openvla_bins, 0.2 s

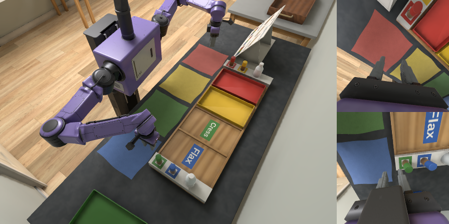R -86 150 912, 3 56 83, 86 42 -31, 29. L 278 -443 1268, 2 56 83, -12 82 -56, 44. Base. Camera 1800, -3 -56 -83

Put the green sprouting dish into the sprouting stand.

104 148 116 129 126 126 80 128 128 128 128 128 128 119 128 128 128
